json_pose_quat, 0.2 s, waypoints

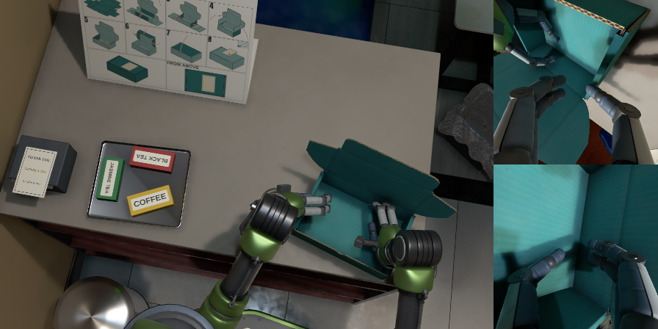R 499 -62 34, 62 33 -71, 72 13 68, 34, tips 0 -25 145, 12 26 146, -12 26 147. L 475 86 106, 47 -58 -67, 10 79 -61, 30, tips 0 25 146, 12 -23 147, -12 -23 147. Base. Camera 134 137 1365, 28 9 -96, 33 -94 0
{"right": {"position": [0.499, -0.062, 0.034], "rotation": [0.156, 0.561, 0.736, 0.346], "gripper": 0.034, "thumb": [0.000, -0.025, 0.145], "index": [0.012, 0.026, 0.146], "middle": [-0.012, 0.026, 0.147]}, "left": {"position": [0.475, 0.086, 0.106], "rotation": [0.245, -0.031, 0.914, -0.323], "gripper": 0.030, "thumb": [0.000, 0.025, 0.146], "index": [0.012, -0.023, 0.147], "middle": [-0.012, -0.023, 0.147]}, "base": [0.000, 0.000, 0.000]}

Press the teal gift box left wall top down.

{"right": {"position": [0.498, -0.063, 0.022], "rotation": [0.149, 0.566, 0.737, 0.338], "gripper": 0.072, "thumb": [0.000, -0.059, 0.146], "middle": [-0.012, 0.033, 0.149]}, "left": {"position": [0.505, 0.135, 0.126], "rotation": [0.208, -0.059, 0.879, -0.425], "gripper": 0.052, "thumb": [0.000, 0.042, 0.147], "index": [0.012, -0.026, 0.147], "middle": [-0.012, -0.026, 0.147]}}
